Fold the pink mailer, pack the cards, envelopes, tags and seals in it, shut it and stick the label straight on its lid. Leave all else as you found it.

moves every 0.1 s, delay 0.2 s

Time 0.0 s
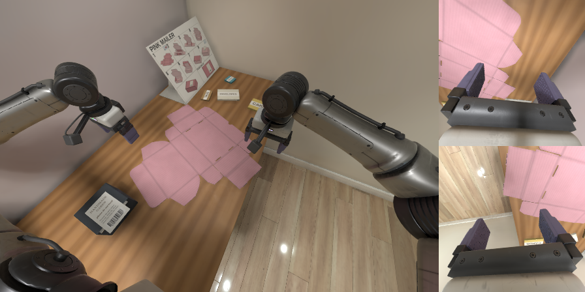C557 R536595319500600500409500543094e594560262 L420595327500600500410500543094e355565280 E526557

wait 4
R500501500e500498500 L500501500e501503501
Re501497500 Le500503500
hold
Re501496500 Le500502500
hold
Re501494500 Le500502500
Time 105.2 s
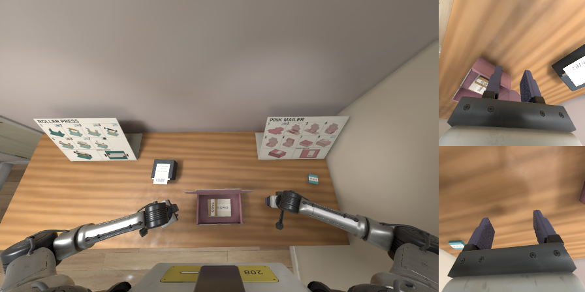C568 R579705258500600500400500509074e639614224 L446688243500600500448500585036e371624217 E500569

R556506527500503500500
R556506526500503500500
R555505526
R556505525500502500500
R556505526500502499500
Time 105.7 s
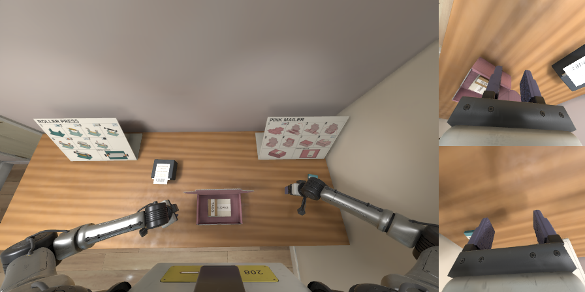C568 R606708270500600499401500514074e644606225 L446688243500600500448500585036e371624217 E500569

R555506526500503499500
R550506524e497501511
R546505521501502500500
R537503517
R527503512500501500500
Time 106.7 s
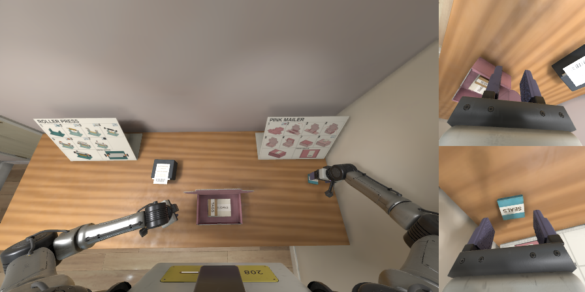C568 R643711288500600500402500519074e642606232 L446688243500600500448500585036e371624217 E500569

R500510501
R500520501
R498524501
R499521501
R501519501
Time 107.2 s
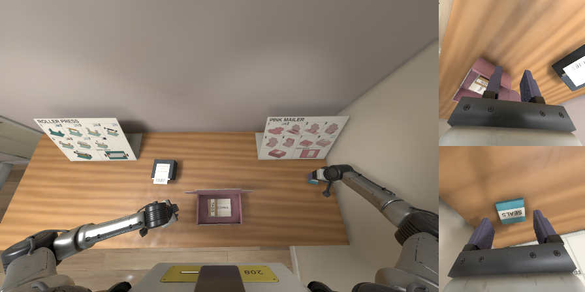C568 R643717288500600500402500519074e640609233 L446688243500600500448500585036e371624217 E500569

R501517500
R500510500
hold
hold
hold
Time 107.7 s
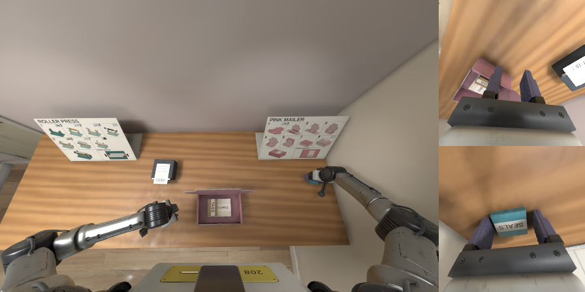C568 R643725289500600500402500519074e634617236 L446688243500600500448500585036e371624217 E500569

R500500500500500500477
hold
hold
hold
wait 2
R500498500
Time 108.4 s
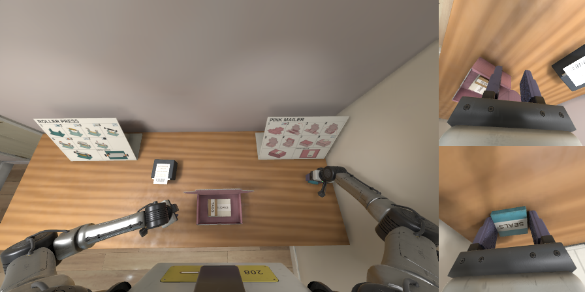C568 R643725289500600500402500519055e634617236 L446688243500600500448500585036e371624217 E500569

R500489499
R498478499
R490467495500496500500
R478462490500491500500
R463471481500485500500
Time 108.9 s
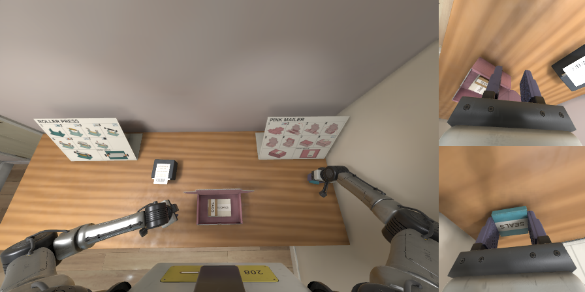C568 R643718289500600500402500518054e640610233 L446688243500600500448500585036e371624217 E500569

R450485476500481500500
R442494473499478501500e505493494
R442496473499477501500e502498497
R444495473500477500500e499503498
R444496473500477500500
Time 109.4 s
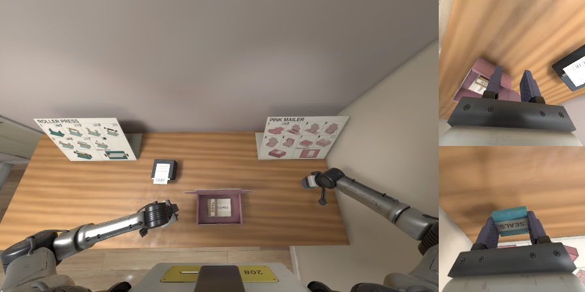C568 R620707277500600500401500487054e645601228 L446687243500600500448500585036e371624217 E500569

R443496474500477501500
R443496474500477501500
R444495474500477500500
R444496473499477500500
R444496473499478500500
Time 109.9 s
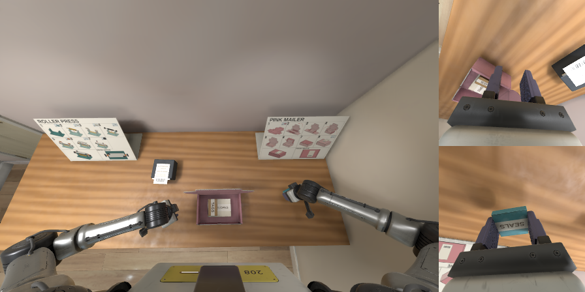C568 R590705263500600500415500447054e642608227 L446688243500600500448500585036e371624217 E500569

R444496474500478500500
R443495477500478500500e476530511
R442495480500478501500e471531515
R440495488500478501500
R439496493500478500500
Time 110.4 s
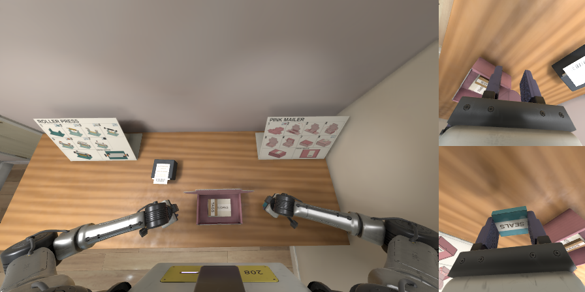C568 R561702250500600500443500418054e631623232 L446688243500600500448500585036e371624217 E500569

R438496499500478500500
R438497501500478500500
R438498502500477500500
R441502503500478500500e445520528
R454517503499483500500
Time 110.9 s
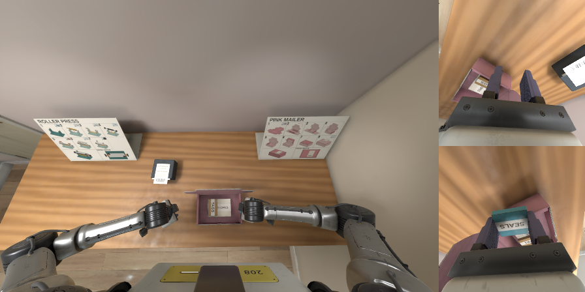C568 R532701247500600500476500403054e612637241 L446688243500600500448500585036e371624217 E500569

R471532502499490500500
R487535499500495500500
R497529499
R501522500
R501517500
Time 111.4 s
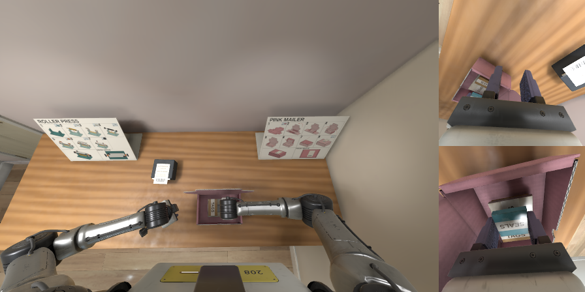C568 R511712248500600500503500400054e590646247 L446688243500600500448500585036e371624217 E500569

R500510500
hold
hold
hold
R500500500500500500510
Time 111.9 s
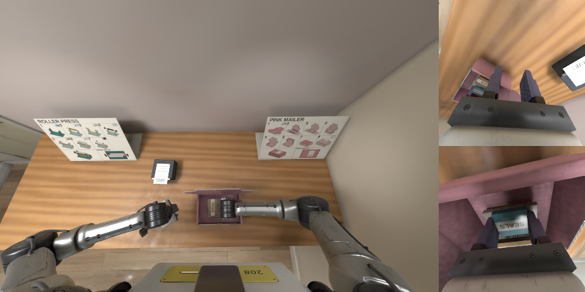C568 R511718248500600500503500400054e589647246 L446688243500600500448500585036e371624217 E500569

hold
hold
hold
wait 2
R500495500 L501497504500503499500
R500485500 L503492510500507498500
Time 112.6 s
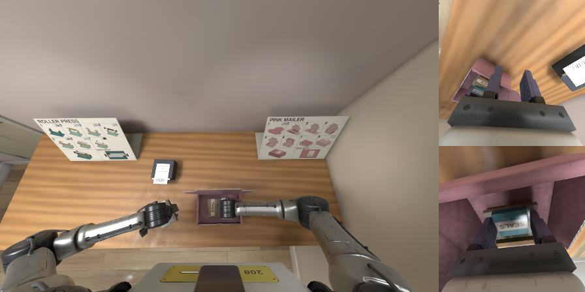C568 R511718248500600500503500400064e589647246 L446688243500600500448500585036e371624217 E500569

R501470501 L505484519501513496500
R503457501 L508477528502520493500
R512454501500500502500e521487510 L509473533502524492500
R527458501500500504500 L511472534502525492500e497486529
R543465501500500505500 L516480529502521493500e502493527
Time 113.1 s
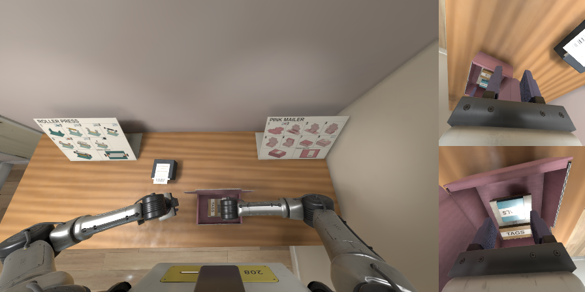C568 R513702248499600500503500400064e594643249 L449678254509600501473501596036e369620226 E500569

R551470500499500505500 L520494521502515495500
R554474500499500506500 L524507512501509497500
R555475501500500506500 L524515505
R553475505500500506500 L522517502
R548473510500500506500 L519516500
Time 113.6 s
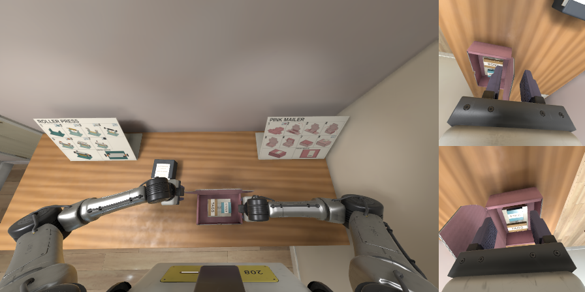C568 R535687249490599500503500400064e617630247 L458675264517599500497500600036e373621235 E500569

R533473522500500505500 L514512500
R513475536
R493484539
R482496531
R478508517
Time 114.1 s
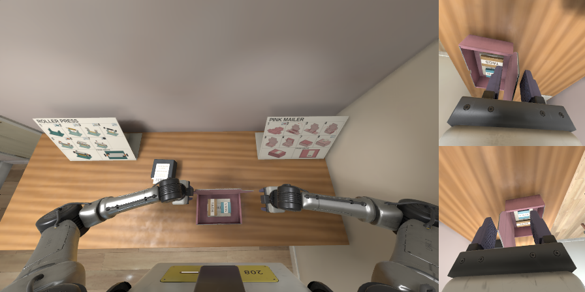C568 R551673262482598500503500400064e636608244 L465681264517599501497500600036e380628237 E500569

R477515506
R477518501 L500500500
R480517499
R486512499e487510507
hold
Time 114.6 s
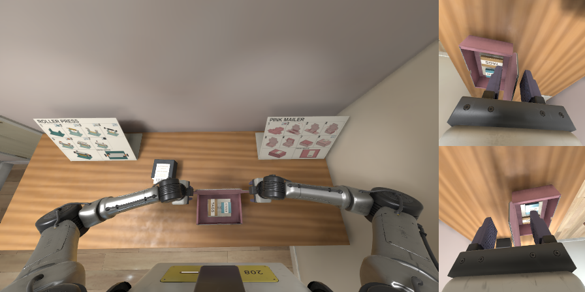C568 R539680266482598499503500400064e626618251 L465681264517599501497500600036e380628237 E500569

hold
R500500500
hold
R500500500500500500460 L500500500500500500464
R501500500500500500460
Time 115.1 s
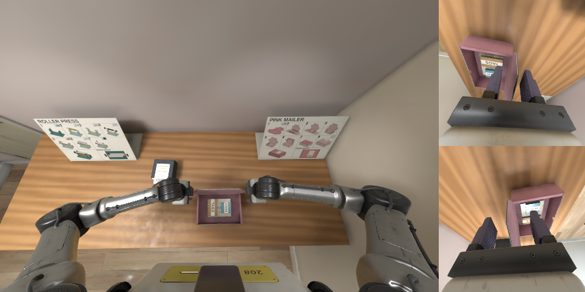C568 R538682266483598500503500400064e625619252 L465682264517599501497500600036e380628237 E500569

R500500500500500500460
hold
R500500500500500500460
R501500500500500500460
R500500500500500500460
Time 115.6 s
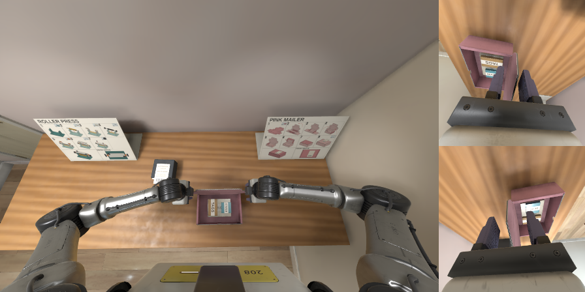C568 R538682266483598500503500400043e625619252 L465682264517599501497500600021e380628237 E500569

R500500500500500500466
hold
R500500500
hold
hold
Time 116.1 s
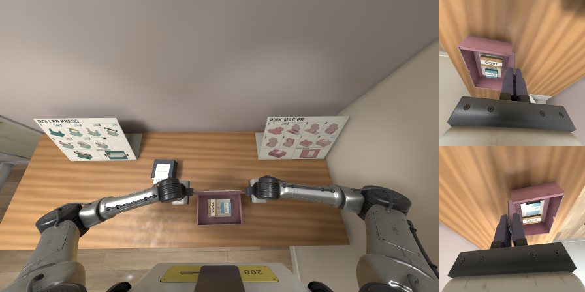C568 R538682266483598500503500400004e625619252 L465682264517599501497500600002e380628237 E500569

hold
hold
R499500499500503500500 L500500499500497499500
R498500497500509500500 L501500497500491499500
R497500494500516500500 L503500494500484499500
R496500491501523501500 L505500491501477499500
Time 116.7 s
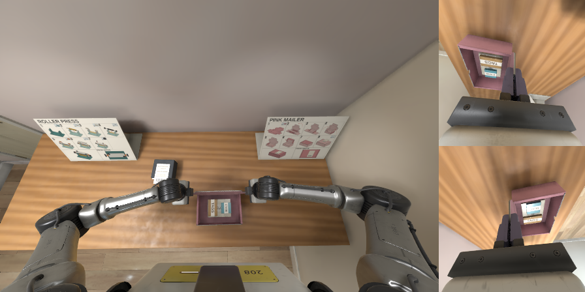C568 R538682266483598500499500400002e625619252 L465682264517599501494500600002e380628237 E500569

R495500489501529501500 L507500489501471499500
R494500488501532501500 L508500488501469499500
R493500488501532501500 L509501489502468499500
R492501489502532501500 L509501489502468498500
R491501489502533501500 L509501489502467498500
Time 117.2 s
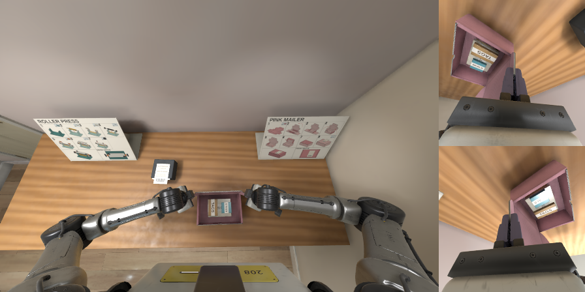C568 R536682261485598511449502414002e624627242 L467682259514598512445498583002e384635225 E500569

R490501489502533502500 L510501490502467498500
R490501490502532502500e484521480 L511501491503468498500
R490502491503532502500e482521479 L512502491504468497500
R489504490506531504500e482521474 L511504491507469496500
R489506487510530505500e482519467 L511506488511470495500
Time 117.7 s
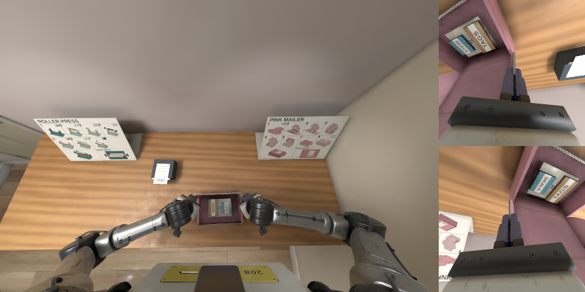C568 R532682255492597523410503457002e616638230 L471682254506597523407497538002e394644211 E500569

R490509484515527505500e484516462 L510510485516473495500
R492513481520524506500e486512458 L509514482521477494500
R495517480525517505500e491508459 L506518480526484495500e506496458
R498521479528508503500e494504465 L503522479529491497500e501493465
R500523481530502501500e495502472 L501524481530497499500e500493473
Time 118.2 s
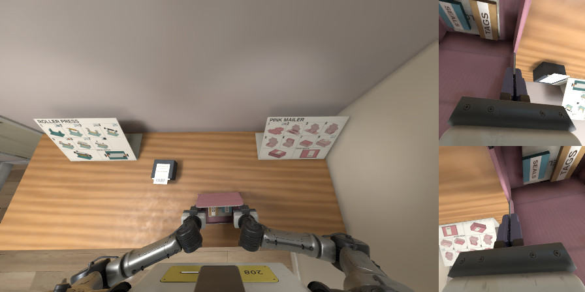C568 R528688247499584555400498501002e609645211 L476687246498584554400501494002e402646189 E500569

R501524484529500499500e492503480 L500525484529501501500e504496482
R501521488525499499500 L500523488525502502500e506500491
R501516492519499499500 L500518491519502501500
R500510496511499499500 L500511495511501501500
R500504498
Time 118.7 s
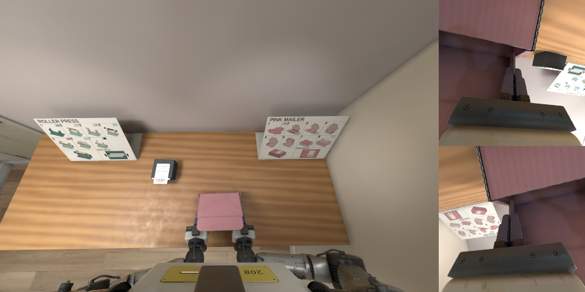C568 R528699240498549587400497500002e605647201 L476698239497549587400503495002e404645181 E500569

L500502499501501500500
hold
hold
R500500499500500500540
R500500499500500500540
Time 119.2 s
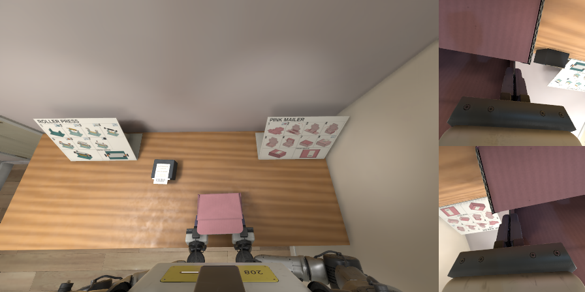C568 R528700239498545589400497499002e604647201 L476700238497545589400503495002e405645181 E500569

R500499499499500500540
R500499499499500500540
R500499498500500500540
R500499497500500500540
R500496491500500500540
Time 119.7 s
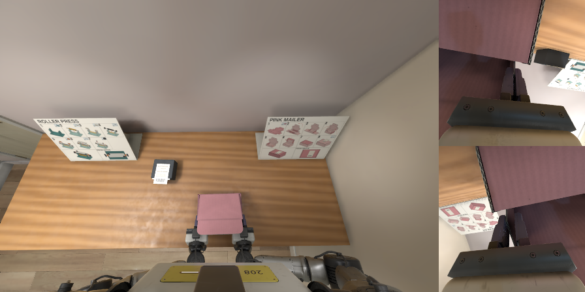C568 R528699239498545589400497499023e604647200 L476700238497545589400502496002e405645181 E500569

R500491483500500500540
R500484469500500500540
R500478458500500500540e504493478
R500474451500500499535e504492475 L500500500
R497470453499498497500e502493475
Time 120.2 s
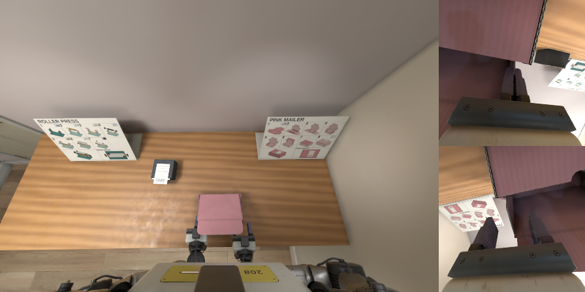C568 R528693227498546589400497499068e606645193 L476700238497545589400502496002e405645181 E500569

R486465472497493489500e497498483
R476461497495487481500e490504494
R470462516494484477500e483510503
R469465524493483475500e477514507
R469466527493483474500e469516510
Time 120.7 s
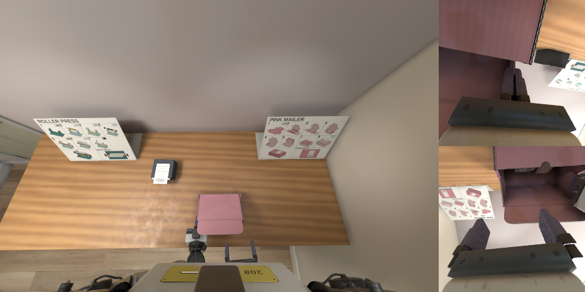C568 R520675217496552585404520483094e603645187 L476699238497545589400503496002e405645181 E500569

R469467527494483475500e463517509
R470472530494484476500e459515502
R473480531494485478500e459511495
R483498527496490486500e474505493
R493516518499496494500
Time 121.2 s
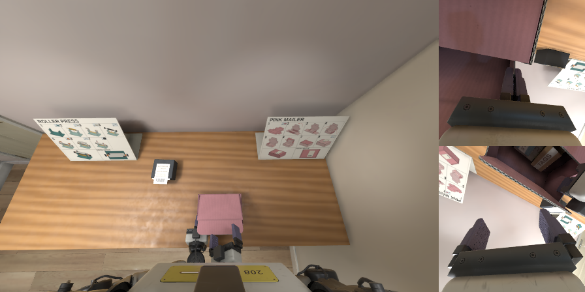C568 R504660232498564577430554453094e583653189 L476700238497545589400502496002e405646181 E500569

R500522506
R501518497
R501510493
hold
hold
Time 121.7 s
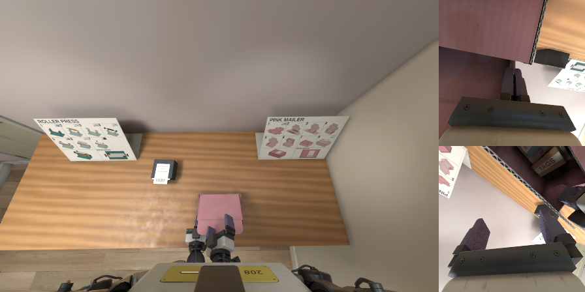C568 R502667235498564576434557451094e582653188 L476700238497545589400503496002e405645181 E500569

hold
L500500500500500500528
L500500499
L500500498
hold
L500499498
L500498497
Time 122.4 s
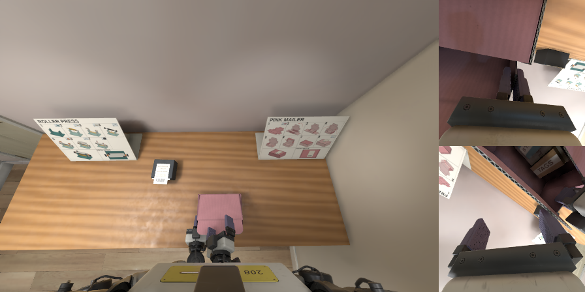C568 R502667235498564576434557451094e583653188 L476700237497545589400503496018e405645181 E500569

L499495491
L496492485
L480491480
L462492482499500500500
L449496494497504503500
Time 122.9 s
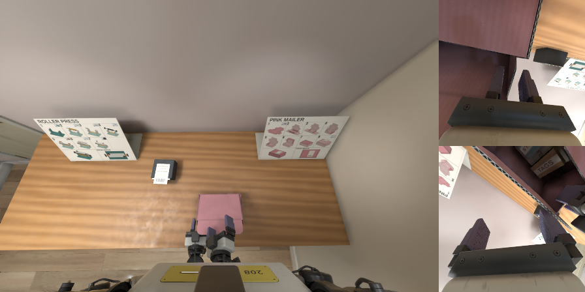C568 R502667235498564577434557451094e583653188 L475697233497545589400503496030e401642178 E500569

L451501509495509505500
L470505521491516509500e462480529
L491506527487521513500e474489534
L503507530486523515500e482494536
L504507528486524514500e486496537
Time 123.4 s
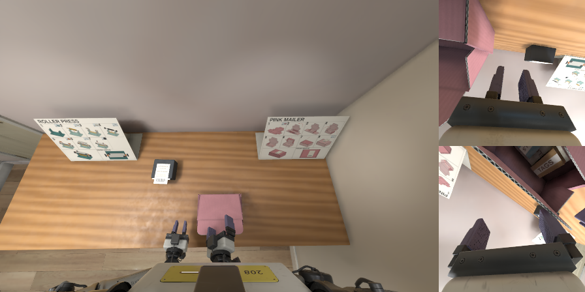C568 R502667234498564576434557451094e583653188 L455697233505553585400496509030e383632183 E500569

L504507526485524514500e488496540
L503507526485525515500e490496544
L503507525485525515500e494496548
L502507525485524514500
L502507524485524514500
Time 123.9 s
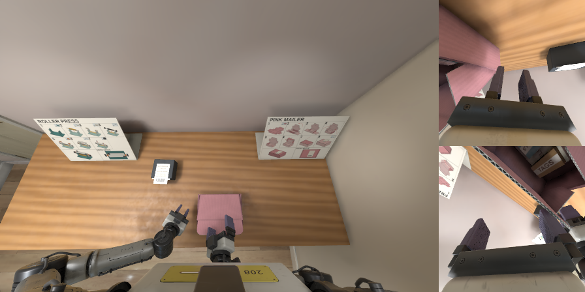C568 R502667234498564577434557451094e583653188 L457700249521578559421478557030e375629209 E500569

L501507524485524515500
L501506524485524515500
L501506526484524514500
L501506527484525514500
R500501500 L503506527485524514500
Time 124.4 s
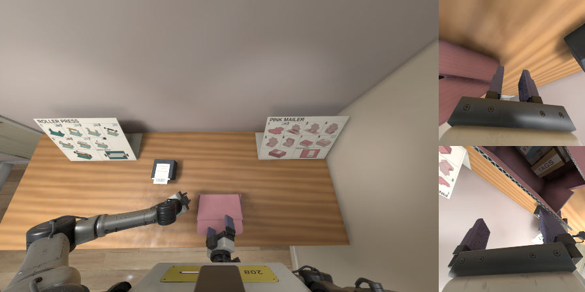C568 R502667234498564576434557451094e583653188 L457704262517595527459482589030e378627235 E500569

R500507496 L517507524487521513500
R500514491 L534509519490517510500
R501523486 L549511510494510506500e551518532
R501530484 L553512503e550520520
R501536485 L546514498e542519509
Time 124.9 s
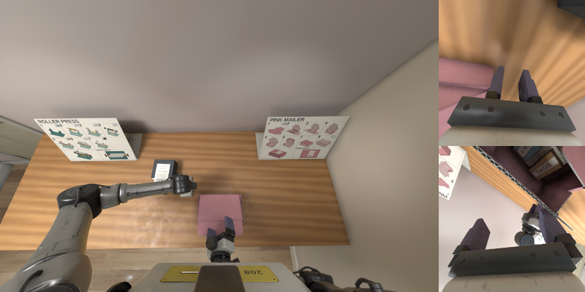C568 R502670233498564577434557451094e583653187 L464707274502600502495498600030e391628254 E500569

R501538487 L536516497
R500536491 L524518496
R500533494 L518520495
R500526497e498501505 L513521494
R500519498e499502506 L510519495
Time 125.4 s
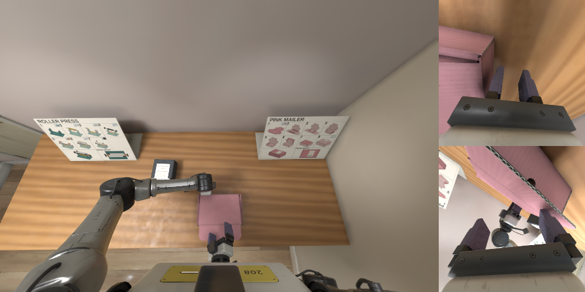C568 R503687226498564577434557451094e585652185 L486715274500600500497500600030e412637260 E500569

R500515500 L506511497
R500515502
R500516505
R500517508
R500516513 L500495500
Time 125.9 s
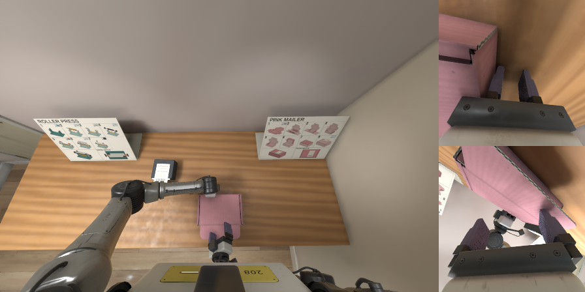C568 R503699225498564576434557451094e583653187 L490722273500600500497500600030e418641258 E500569

R500512514 L500487500
R500494503 L499480500
R500474490 L499478499
R500462487e506495490 L500485496
R500462491e505496493
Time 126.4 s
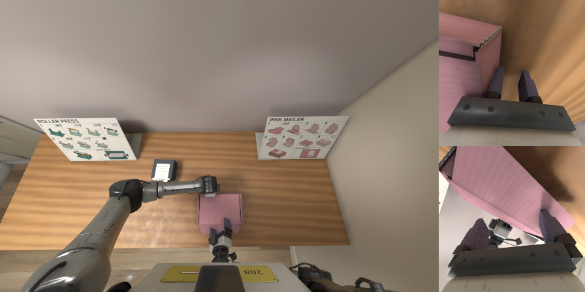C568 R503701228498565576434556450094e584653187 L490716273500600500497500600030e415639259 E500569

R500475497
R500490498
L500500500
hold
hold
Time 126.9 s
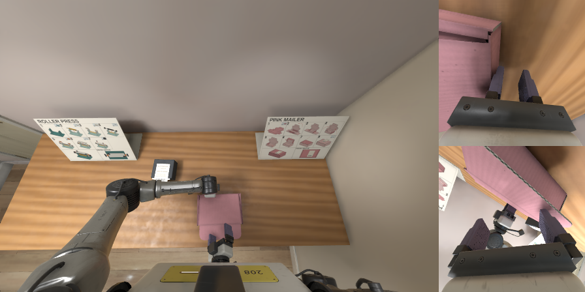C568 R503689225498565576434557450094e585652185 L490714272500600500497500600030e415639259 E500569

R500500498
R500500495
R500505492
R500510490
R500508494
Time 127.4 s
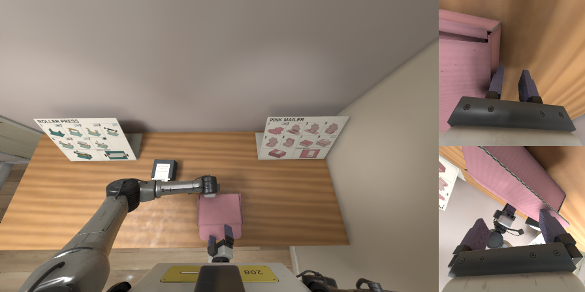C568 R503690223498564576434557451094e585652184 L490714272500600500497500600030e415639259 E500569

R500503500
R500496507
R500492510
R500494510
R500499510
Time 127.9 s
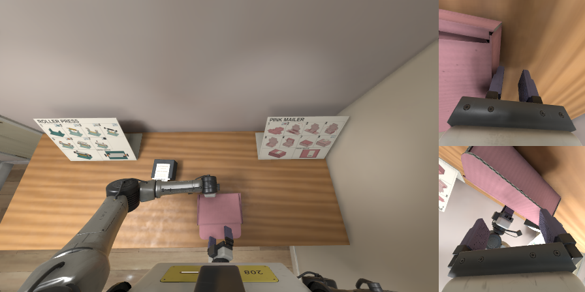C568 R503690222498565576434556450094e585651184 L490714272500600500497500600030e415639259 E500569

R500504511
R500507511
R500507512
R500506512
R500505515
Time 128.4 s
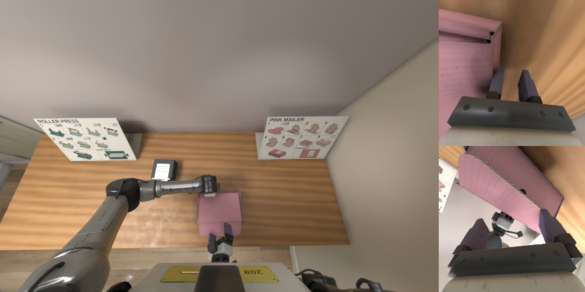C568 R502691225498566575435556449094e585652186 L490714273500600501497499600029e415638260 E500569

R501505517
R501503518
R500502517e499503512
R500502518
R501502518
